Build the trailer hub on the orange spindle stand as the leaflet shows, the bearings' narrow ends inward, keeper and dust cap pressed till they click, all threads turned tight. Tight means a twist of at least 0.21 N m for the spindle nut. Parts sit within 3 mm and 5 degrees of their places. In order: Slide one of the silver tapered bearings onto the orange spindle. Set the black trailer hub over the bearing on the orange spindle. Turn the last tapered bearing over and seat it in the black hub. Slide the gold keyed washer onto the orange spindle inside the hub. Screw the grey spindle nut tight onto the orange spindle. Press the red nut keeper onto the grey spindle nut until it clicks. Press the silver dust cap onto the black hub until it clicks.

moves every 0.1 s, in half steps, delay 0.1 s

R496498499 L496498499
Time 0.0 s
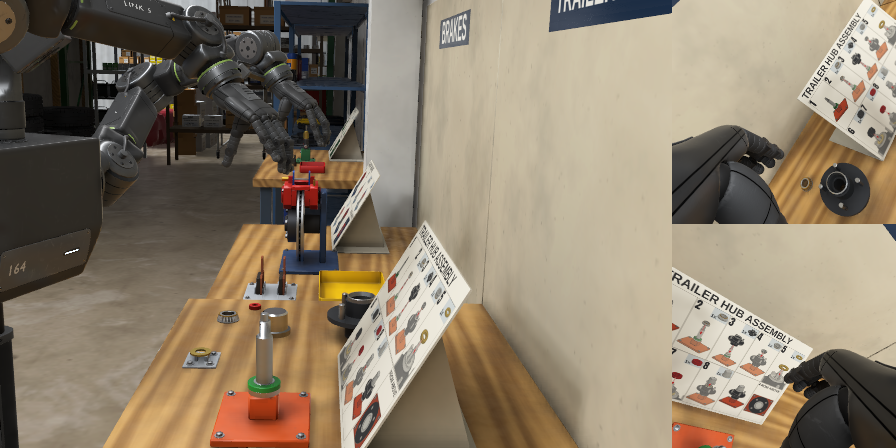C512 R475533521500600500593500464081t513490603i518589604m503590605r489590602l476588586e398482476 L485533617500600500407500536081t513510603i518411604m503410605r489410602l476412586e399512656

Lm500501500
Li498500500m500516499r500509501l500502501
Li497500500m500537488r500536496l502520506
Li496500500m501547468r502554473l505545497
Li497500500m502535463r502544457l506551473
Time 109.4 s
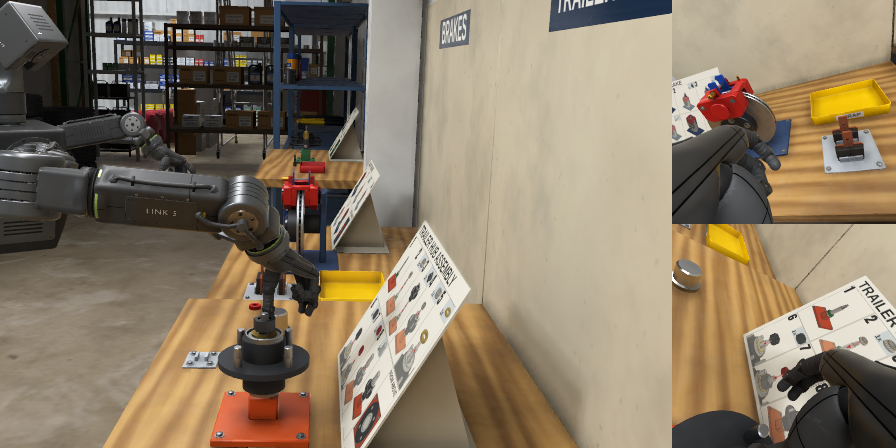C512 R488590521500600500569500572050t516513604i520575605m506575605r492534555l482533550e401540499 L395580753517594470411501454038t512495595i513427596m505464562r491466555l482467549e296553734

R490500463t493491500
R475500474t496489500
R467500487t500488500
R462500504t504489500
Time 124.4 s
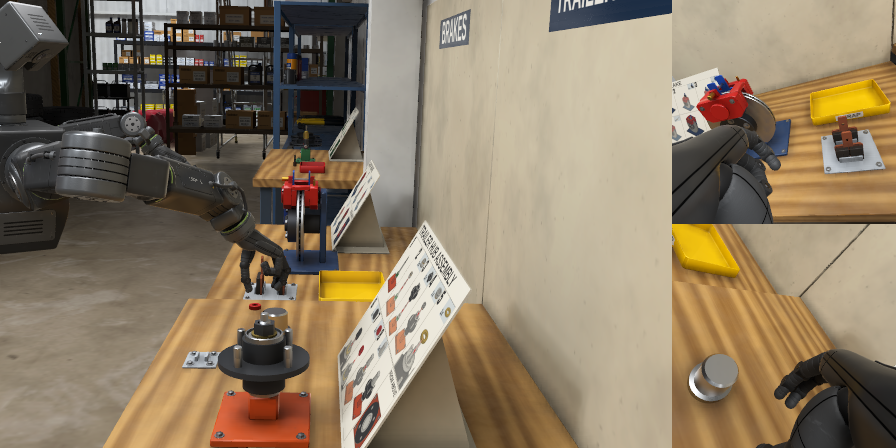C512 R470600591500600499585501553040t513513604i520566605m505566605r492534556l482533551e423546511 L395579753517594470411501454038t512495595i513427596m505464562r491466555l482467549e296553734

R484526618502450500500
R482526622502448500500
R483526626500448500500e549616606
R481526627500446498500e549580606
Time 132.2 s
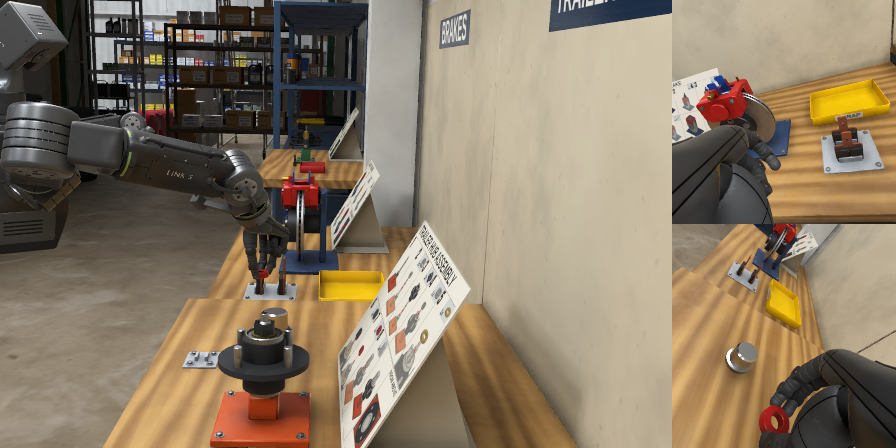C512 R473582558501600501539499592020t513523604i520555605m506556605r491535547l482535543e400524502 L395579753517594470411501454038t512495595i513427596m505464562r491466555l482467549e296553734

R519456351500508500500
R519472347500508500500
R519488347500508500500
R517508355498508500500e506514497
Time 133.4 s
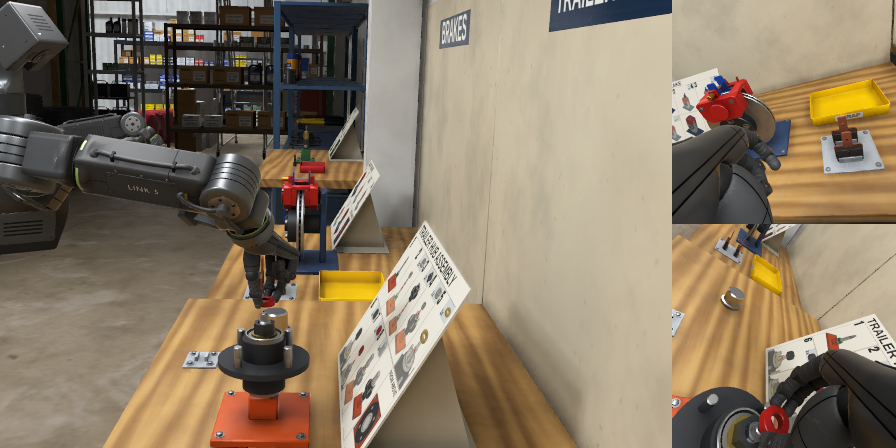C512 R479581512501600501547499588020t513523604i520555605m506556605r491535547l482535543e398529500 L395579753517594470411501454038t512495595i513427596m505464562r491466555l482467549e297553734

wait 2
R498498500
R496498502
hold
Ri499491498m499491497r500501499
hold
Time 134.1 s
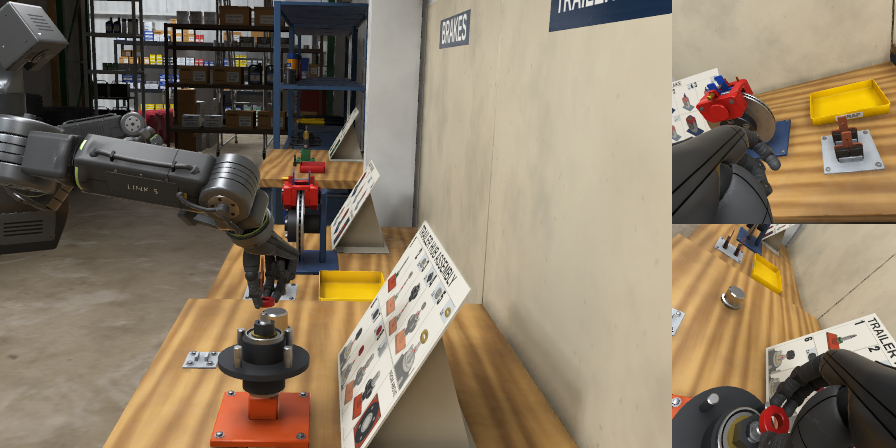C512 R479581512501600500548499588020t513523604i520555605m506556605r491535547l482535543e397529500 L395579753517594470411501454038t512495595i513427596m505464562r491466555l482467549e297553734

hold
R498504498
R496512498
R496520498
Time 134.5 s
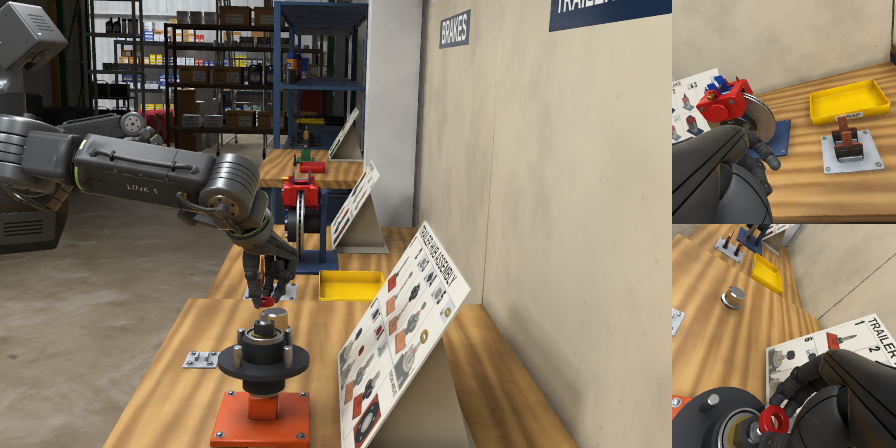C512 R479581512501600500548499588020t513523604i520555606m505555605r491536547l482535543e397529500 L395579753517594470411501454038t512495595i513427596m505464562r491466555l482467549e297553734

R496524498
R496522498
R498520500
hold
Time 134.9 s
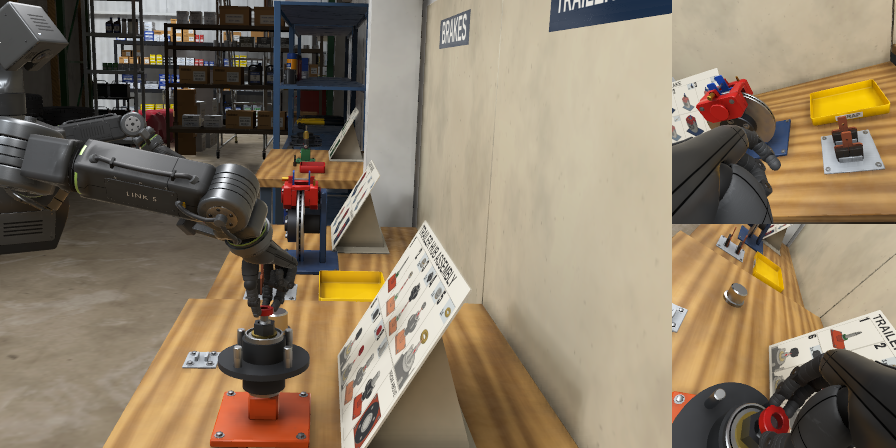C512 R479585512501600501548499588020t513523604i520555606m505555605r491536547l482535543e398530500 L395579753517594470411501454038t512495595i513427596m505464562r491466555l482467549e297553734

hold
hold
hold
Rt501513496i499493498m500494497
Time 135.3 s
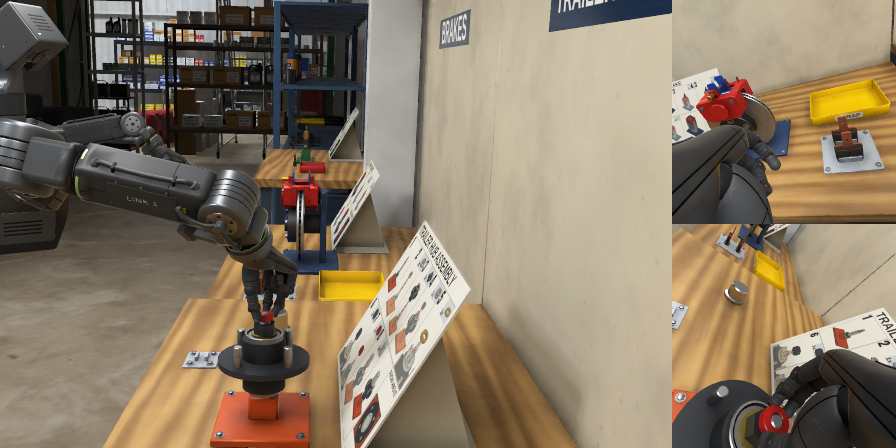C512 R479586512501600500548499588020t513523604i520555606m505555605r491536547l482535543e398530500 L395579753517594470411501454038t512495595i513427596m505464562r491466555l482467549e297553734

Rt500505499i500498499m500498499
Rt500499500i500501500m500501500
Rt500499500i500501500m500501500
Rt500498500i500502500m500502500
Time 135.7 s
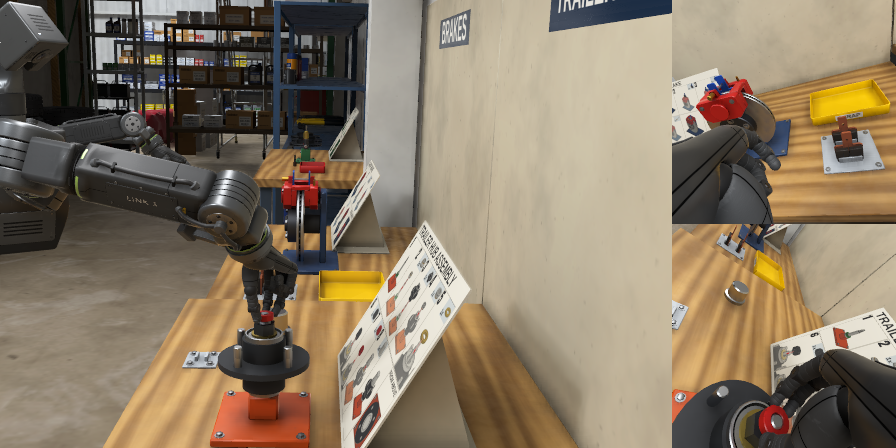C512 R479586512501600500548499588023t513521604i521556606m505557605r491536547l482535543e398530500 L395579753517594470411501454038t512495595i513427596m505464562r491466555l482467549e297553734

Rt500498500i500503500m500502500
Rt500497500i500503500m500503500
Rt500498500i500504500r500500501l500500501
Rt500499500i499502500r500499503
Rr500498506l500498504
Rr500500504l500499503
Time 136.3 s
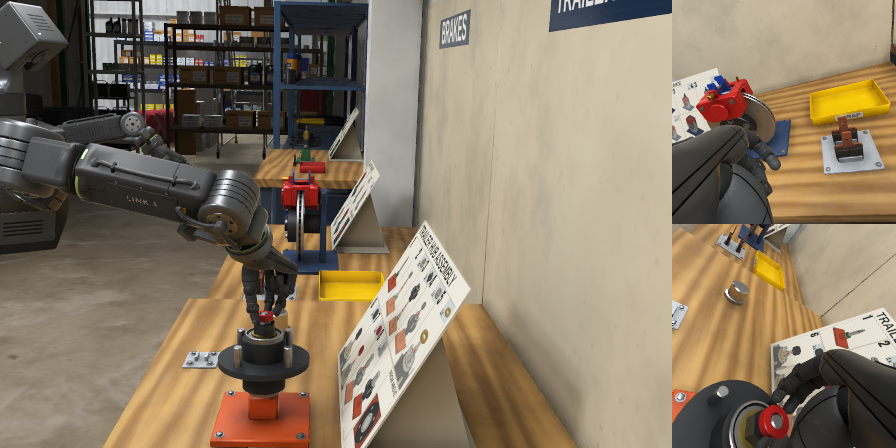C512 R479586512501600500548499588030t513518604i520561606m505560605r491535549l482535544e398530500 L395579753517594470411501454038t512495595i513427596m505464562r491466555l482467549e297553734

R498492498m501501500r500500502l501498503
R498484498r500500502l501499502
R498478498l501499502
R496476500
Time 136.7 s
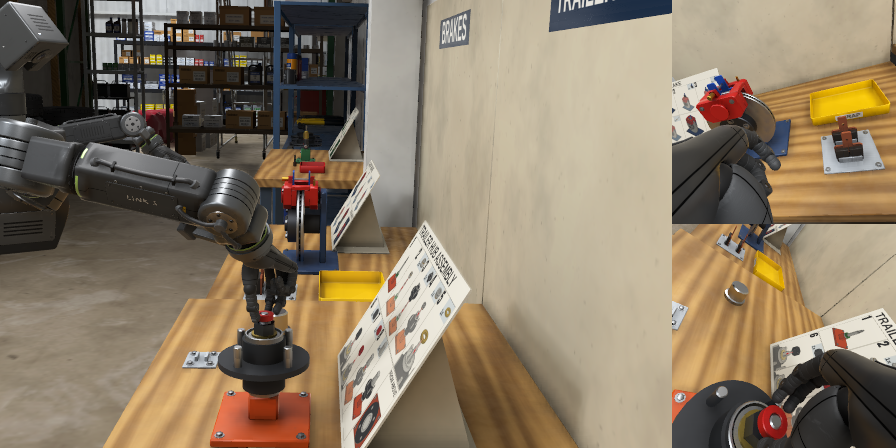C512 R479585512501600500547499588031t513518604i520561606m505561605r492534553l482532548e398530500 L395579753517594470411501454038t512495595i513427596m505464562r491466555l482467549e297553734

R498482500r500500502l500500501
R498488500l500500501
hold
Rr500499501
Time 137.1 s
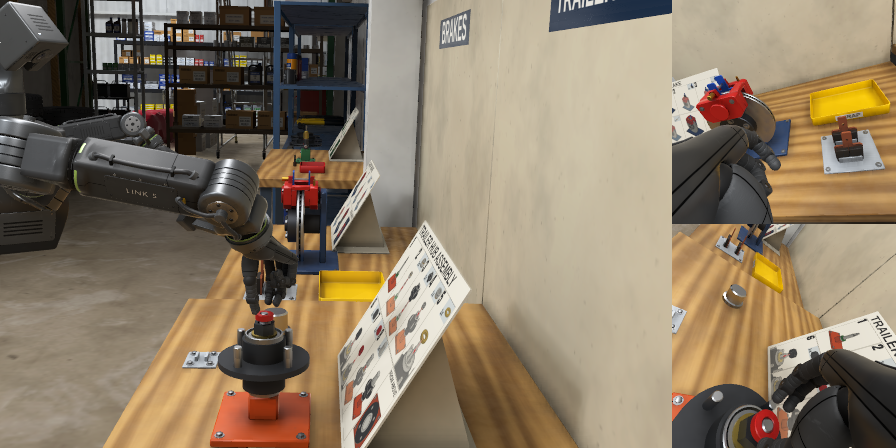C512 R479582512501600500548499588031t513518604i520561606m506561605r492534555l482532549e397530500 L395579753517594470411501454038t512495595i513427596m505464562r491466555l482467549e297553734

Rl500501501
hold
Rt500502500i500496500m500498500
Rt500508500i500491500m500492500
Rt500511500i500493500m500489500
Ri500493499m500495500
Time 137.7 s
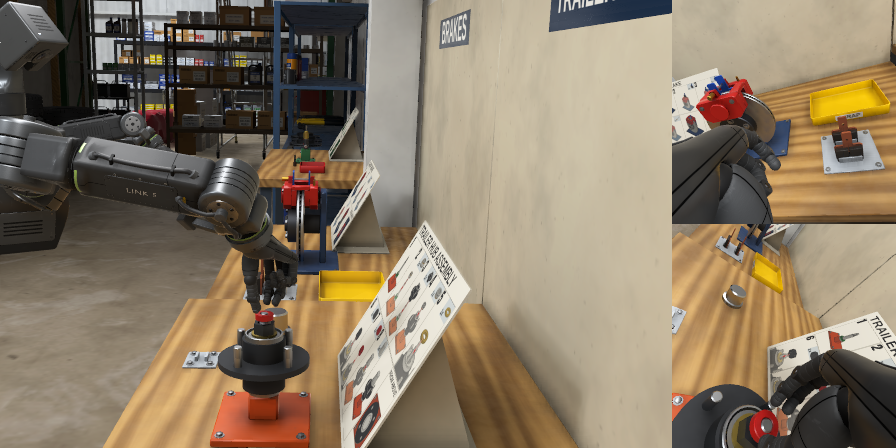C512 R479582512501600500548499588017t513524604i520554606m506554605r492533556l482533550e397530500 L395579753517594470411501454038t512495595i513427596m505464562r491466555l482467549e297553734

Rt500503500i500495500m500495500
Rt500502499i500497499m500498499
Rt501513495i499493497m499492497r500501498l500500498
Rt500502499i500498499m500499499r500501500l500500499
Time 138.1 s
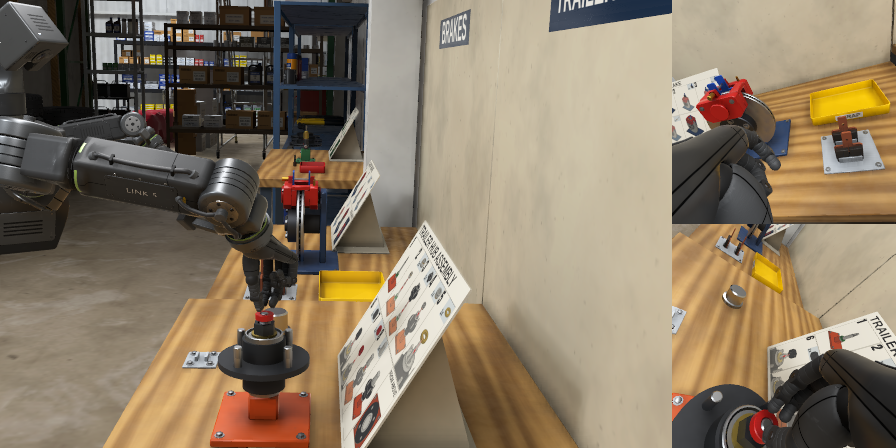C512 R479582512501600500548499588005t513531603i520548604m505549604r492534555l482533550e397530500 L395579753517594470411501454038t512495595i513427596m505464562r491466555l482467549e297553734

Rt501511496i499494498m500495498r500500499l501500499
Rt502516492i498491497m499492496r500500498l501500498
Rt503520490i498489496m499490495
Rt499491504i501505502m500505503r500500501l500500501
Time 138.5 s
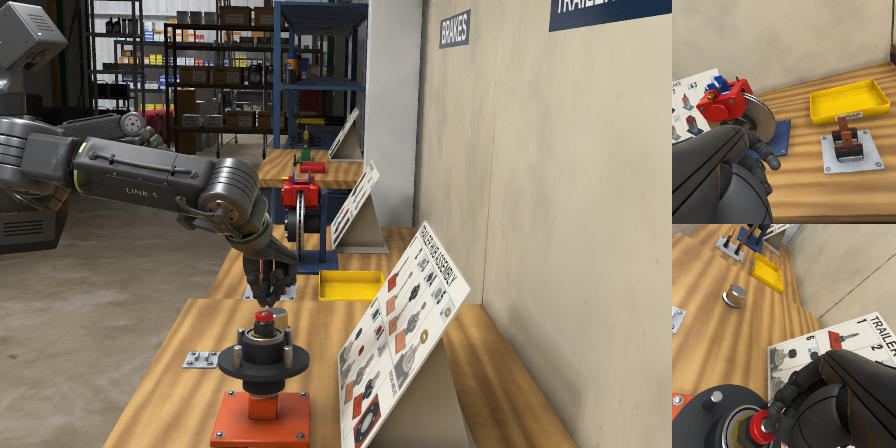C512 R479582512501600500548499588000t513540600i519545604m504543602r492534553l482533548e397530500 L395579753517594470411501454038t512495595i513427596m505464562r491466555l482467549e297553734

Rt500492504i501503501m501504503
R498504500t500490504i501504501m501505503
R498512502i500502501r500500501
R498516502t500497501
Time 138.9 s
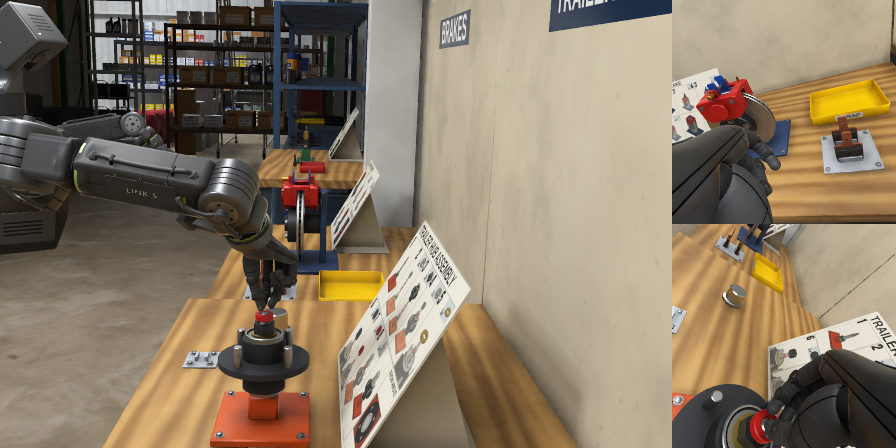C512 R479583512501600500548499588005t513530604i520549605m505548605r492534555l482533550e397530500 L395579753517594470411501454038t512495595i513427596m505464562r491466555l482467549e297553734

R498518502m500501500
R498516500
R498520500
R500522498
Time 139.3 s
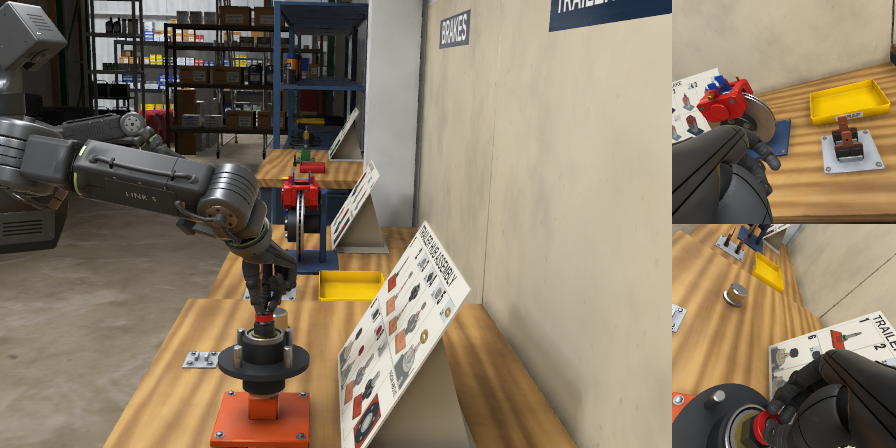C512 R478584512502600500548499588007t512529605i519548605m505549605r492534555l482533550e398530500 L395579753517594470411501454038t512495595i513427596m505464562r491466555l482467549e297553734

R500522498i501501500
Rm500501501
Rt501501500
R500514498
R500508498
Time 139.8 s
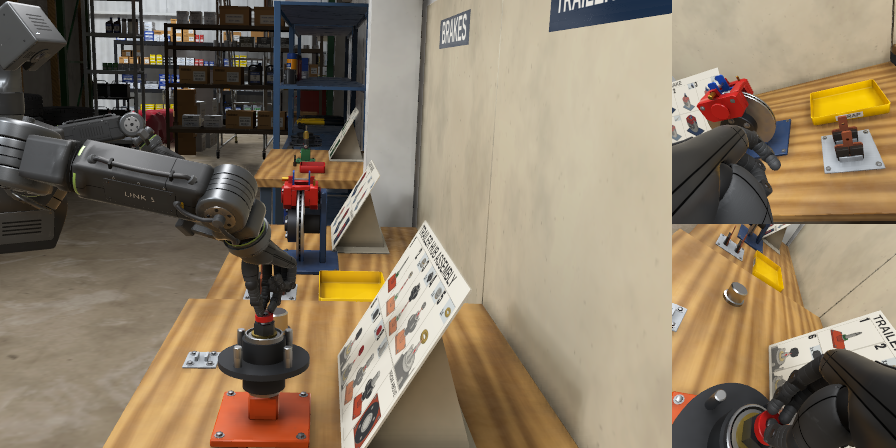C512 R478584512502600500548499588007t512529604i520548605m505549605r492534555l482533550e398530500 L395580753517594470411501454038t512495595i513427596m505464562r491466555l482467549e297553734

R500498498i500502500
R500486498
R500474500t502500500
R500464500i500499500
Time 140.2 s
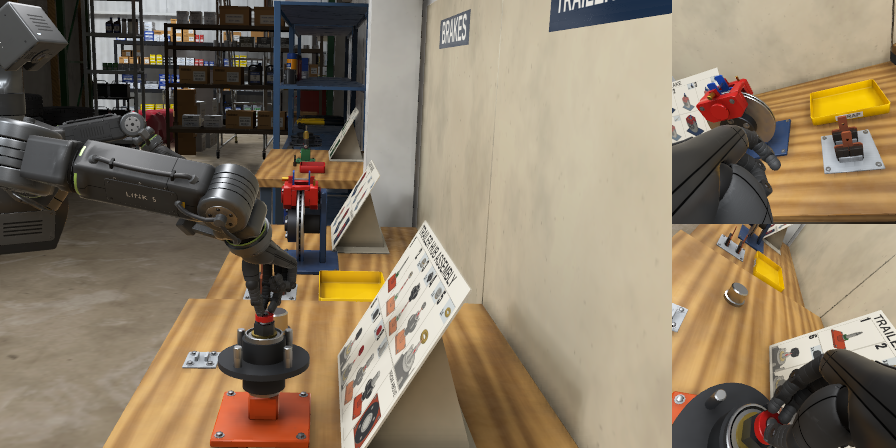C512 R479584512501600500547499588007t513530605i520550605m505550606r492534555l482533550e397530500 L395579753517594470411501454038t512495595i513427596m505464562r491466555l482467549e297553734

R496464500t500499500
R496470498t499500500
R498480498
hold
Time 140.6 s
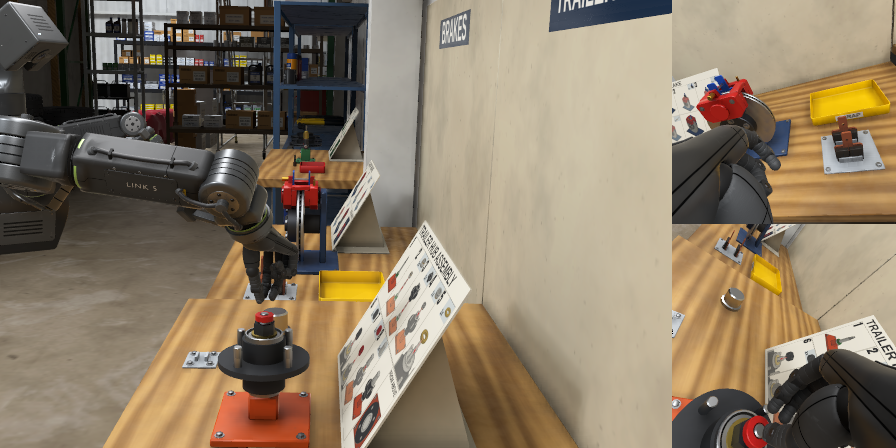C512 R479578512501600500548499588007t513529604i520549605m505550606r492534555l482533550e397529500 L395579753517594470411501454038t512495595i513427596m505464562r491466555l482467549e297553734

hold
hold
hold
R497498514t500497500i500503500m500502499
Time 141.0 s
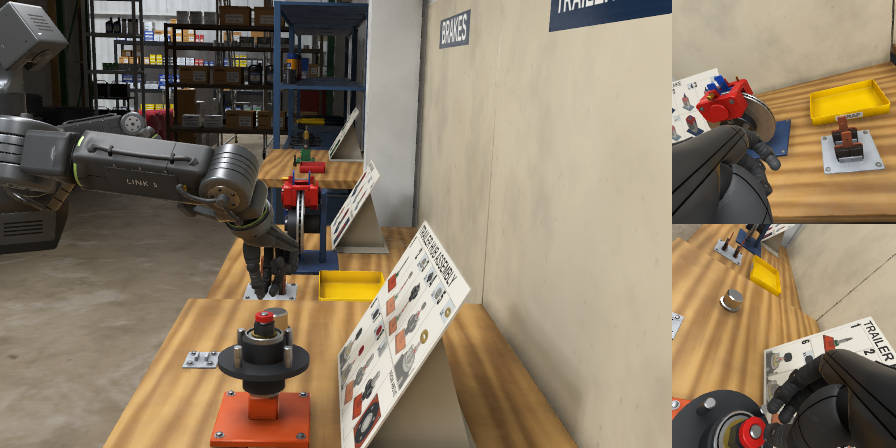C512 R479578512501600500548499588007t513530604i520549605m505550606r492534555l482533550e397529500 L395579753517594470411501454038t512495595i513427596m505464562r491466555l482467549e297553734

R497500530t500491500i500509500m500508499
R496504563t500486500i500514500m500513500e496484502
R495508591t500483500i500517500m500517500
R496516617t500482500i500517500m500518500
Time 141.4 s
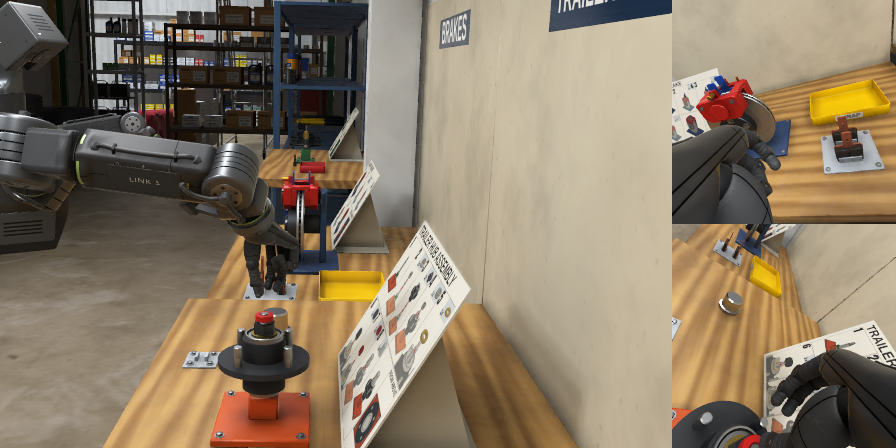C512 R479578520501600500548500588033t512517605i520563605m505562605r492534555l482533550e396527501 L395579753517594470411501454038t512495595i513427596m505464562r491466555l482467549e297553734

R496524633t500483500i500516500m500516500
R494534641
R495540645502500500500m500505500
R495546645
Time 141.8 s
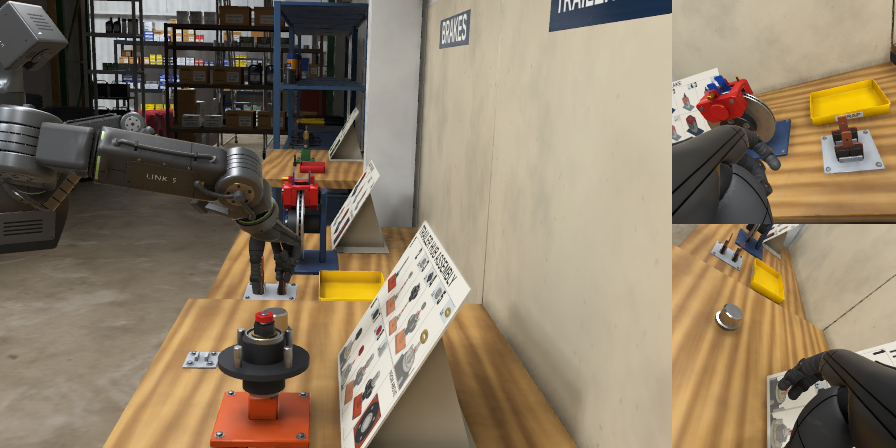C512 R478583541501600500548500588065t512501605i520578605m505578605r492534555l482533550e399526502 L395579753517594470411501454038t512495595i513427596m505464562r491466555l482467549e297553734

R495546645e554508519
R497548645502500500500e563516522
R495548645
R495548645
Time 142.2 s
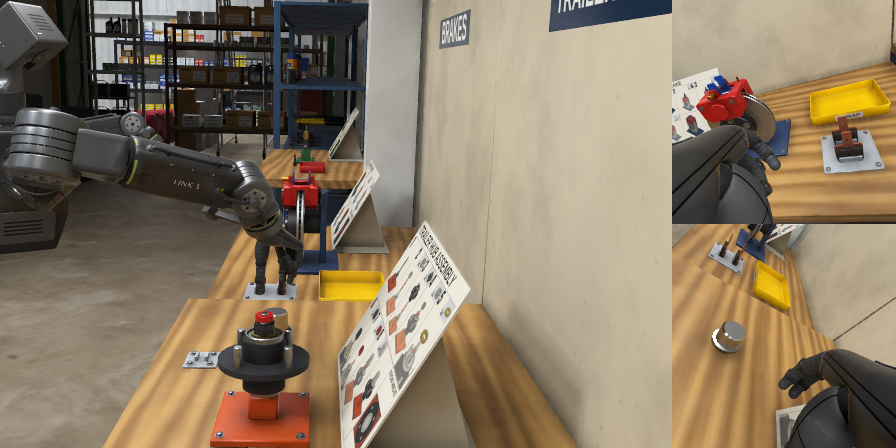C512 R478591564500600499548501588066t512500605i520578605m505578605r492534555l482533550e408528505 L395579753517594470411501454038t512495595i513427596m505464562r491466555l482467549e297553734

R495548645502500500500
R495550645
R496548641
R498546635
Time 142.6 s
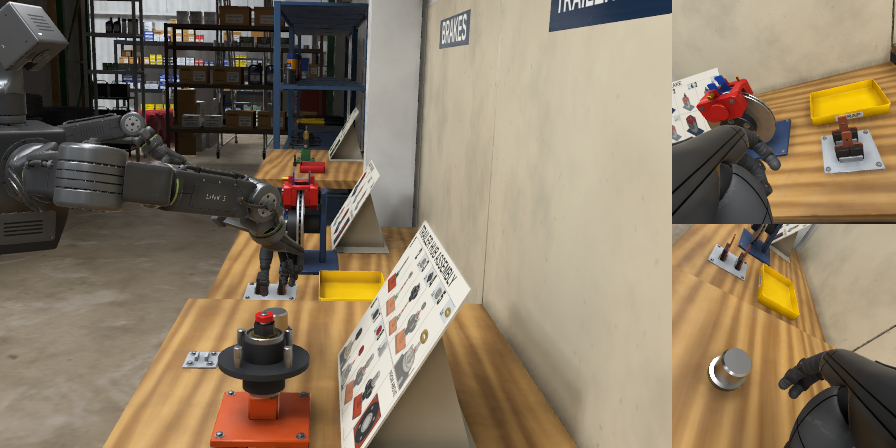C512 R477599587499600499547501588066t512500605i520578605m505578605r492534555l482533550e421544510 L395579753517594470411501454038t512495595i513427596m505464562r491466555l482467549e296553734

R501540623
R500530599
R499520570
R498512542
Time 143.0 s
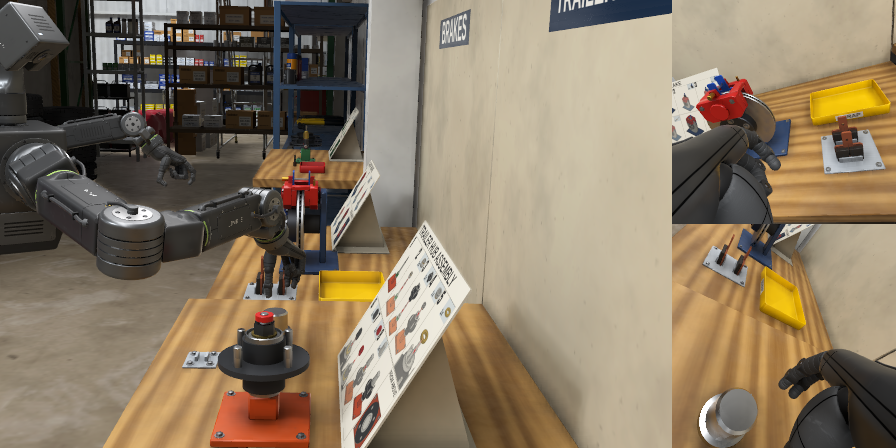C512 R478605604499600500548501588066t512500605i520578605m505578605r492534555l482533550e429565519 L395579753517594470411501454038t512495595i513427596m505464562r491466555l482467549e296553734

hold
R497502506
hold
hold
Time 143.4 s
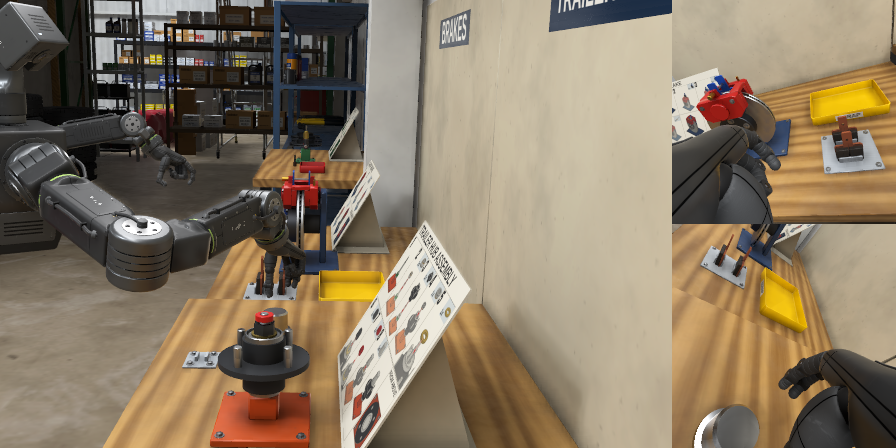C512 R477606606500600500548500588066t512500605i520578605m505578605r492534555l482533550e430568521 L395579753517594470411501454038t512495595i513427596m505464562r491466555l482467549e296553734

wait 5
R496508498
R494520499
R488542501
R484558504
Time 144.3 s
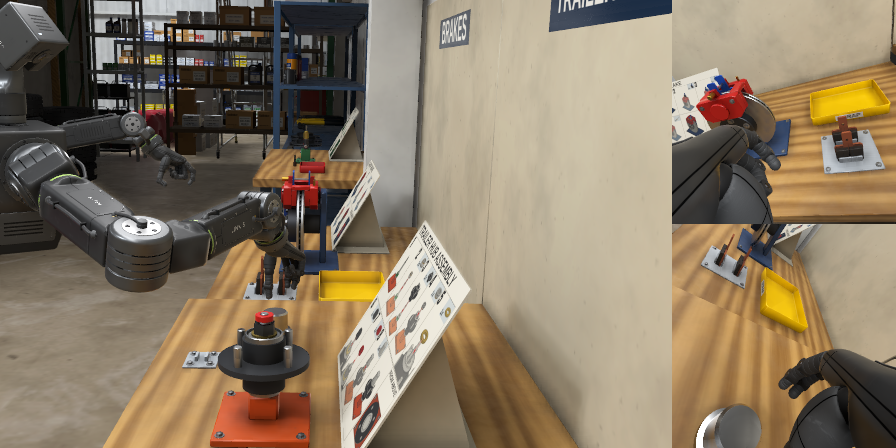C512 R477607606500600500548500588066t512500605i520578605m505578605r492534555l482533550e430568521 L395579753517594470411501454038t512495595i513427596m505464562r491466555l482467549e296553734

R484564504
R488558503
R492548501
R496536500
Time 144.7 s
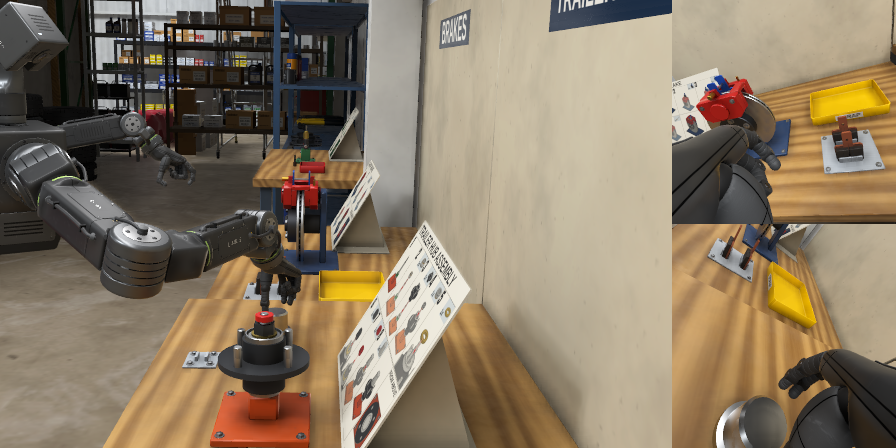C512 R475617607500600500548500588066t512500605i520578605m505578605r492534555l482533550e429571521 L395579753517594470411501454038t512495595i513427596m505464562r491466555l482467549e296553734

R498522498
hold
R498504498
hold
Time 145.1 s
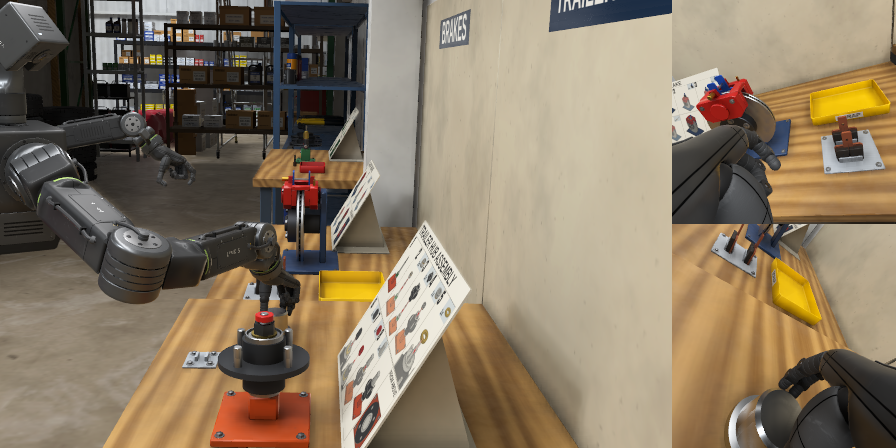C512 R475621607500600500548500588066t512500605i520578605m505578605r492534555l482533550e429572521 L395579753517594470411501454038t512495595i513427596m505464562r491466555l482467549e296553734

hold
Rt500502500i500496500m500497500
Rt500504500i500494500m500495500
Rt500504500i500494500m500495500
Rt500504500i500494500m500495500
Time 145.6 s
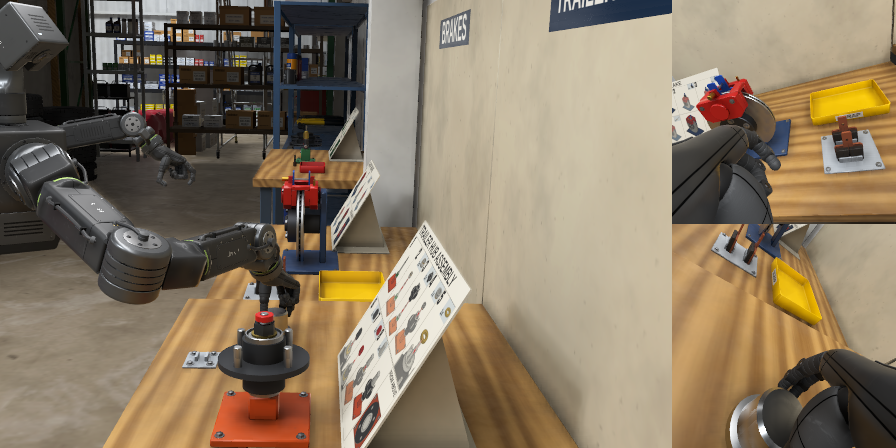C512 R475621607500600500548500588060t513502605i520574605m505575605r492534555l482533550e429573521 L395579753517594470411501454038t512495595i513427596m505464562r491466555l482467549e296553734

Rt500504500i500494500m500495500
Rt500504500i500495500m500495500
Rt500504500i500495500m500495500
Rt500504500i500495500m500495500
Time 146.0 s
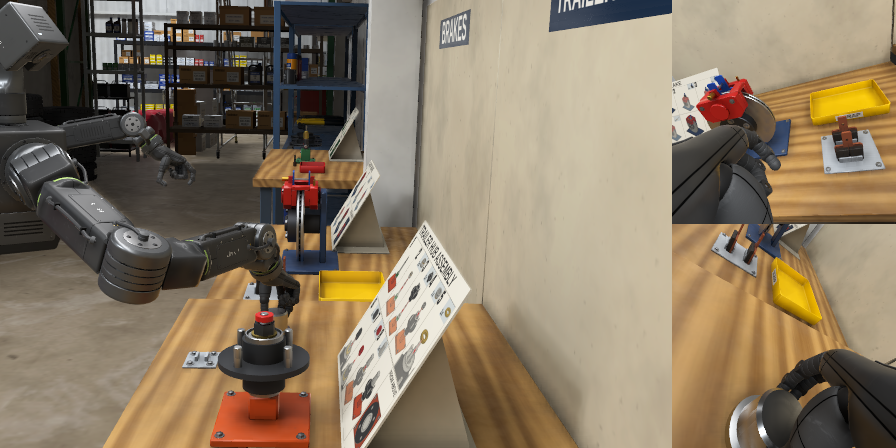C512 R475621607500600500548500588050t513506605i520568605m505570605r492534555l482533550e429573521 L395579753517594470411501454038t512495595i513427596m505464562r491466555l482467549e296553734

Rt500499500i499500500m500495500
Rt500504500i500499500m500499500
Rt501514499i499495500m500496499r500500498l500500499
Rt501523497i499490499m500492498l500500498
Rt501524496i499488498m500490497r500500497
